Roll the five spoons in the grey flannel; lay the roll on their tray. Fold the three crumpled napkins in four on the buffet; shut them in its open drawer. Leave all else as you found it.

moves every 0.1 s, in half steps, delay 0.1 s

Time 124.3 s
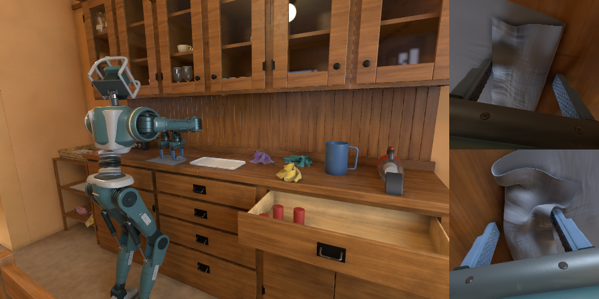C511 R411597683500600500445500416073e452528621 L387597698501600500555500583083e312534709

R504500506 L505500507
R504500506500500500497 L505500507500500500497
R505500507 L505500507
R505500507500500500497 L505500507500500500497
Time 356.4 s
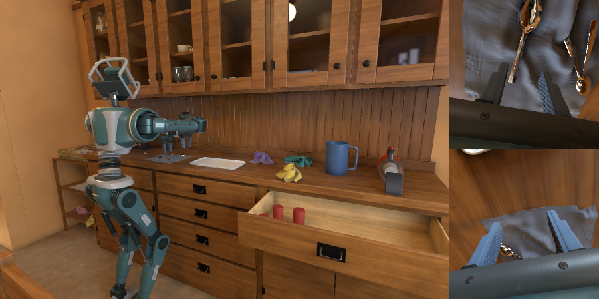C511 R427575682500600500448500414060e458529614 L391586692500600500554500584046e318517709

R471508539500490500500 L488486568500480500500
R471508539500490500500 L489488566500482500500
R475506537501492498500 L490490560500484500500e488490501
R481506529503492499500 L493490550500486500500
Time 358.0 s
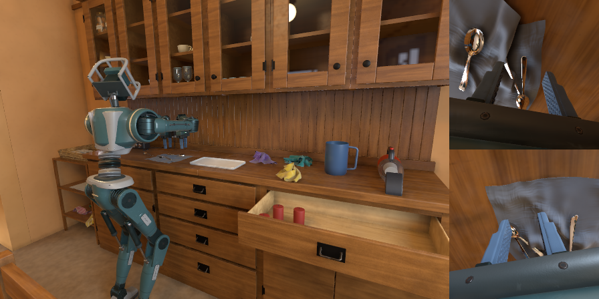C511 R421580697500600500457500410032e446529627 L385582717500600500538500593053e311516710

R543522522500508500500 L470516532500522500500
R543522522500508500500 L470516532500522500497
R536520518500506500500 L475514528501518498500
R525520513500504500500 L483514521501514498497
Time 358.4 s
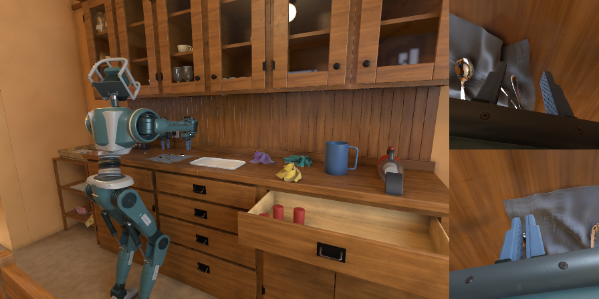C511 R430584702500600500452500412006e445531628 L379585724500600500552500586047e306518710

R516522508 L489518512500508500500
R507528504 L496528504500504500497
R502532501 L499534502e506510501
R500534500 L500534500502500501497
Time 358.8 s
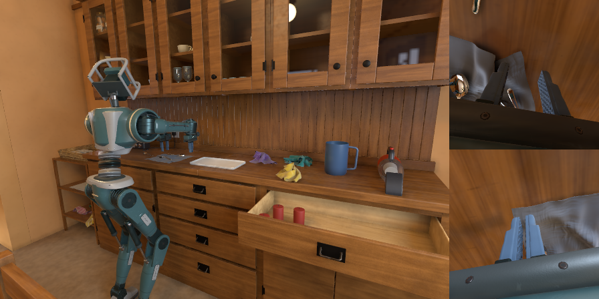C511 R433590703500600499451499413006e443533629 L377590726501600500557500583041e304521711

R500532500 L500530500
R500526500500502500500 L500524500500500500497
R500514500 L502514501
L500508500500500500497
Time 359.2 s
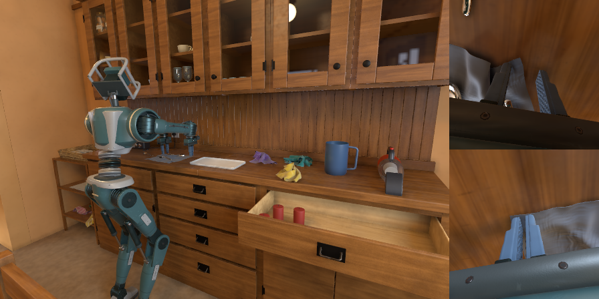C511 R433596703500600499451499413006e442536629 L377596726500600501556499583035e305523711

R500502500
L500500500500500500497
hold
L500500500500500500497
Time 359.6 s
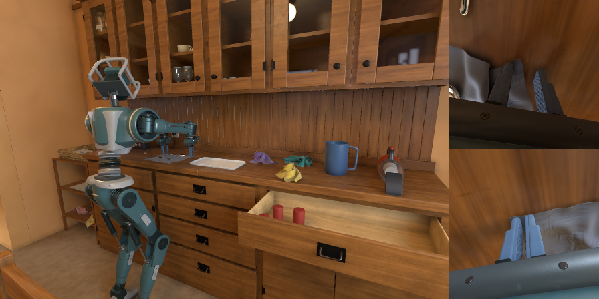C511 R433596703500600500451500413006e442536629 L377596726500600501557499582029e305524711

hold
L500500500500500500497
hold
L500500500500500500497
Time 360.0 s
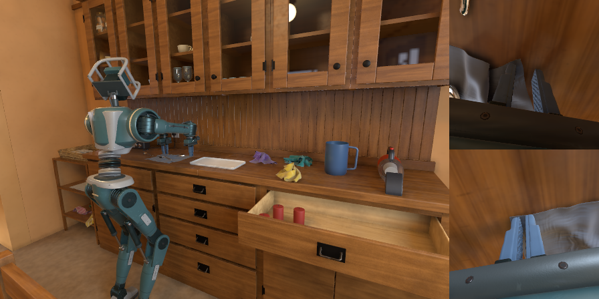C511 R433596703500600500451500413006e442536629 L377596726500600501557499582023e305524711

hold
R500502500 L500502500500500500497
R500504500
R500506500 L500504500500500500497
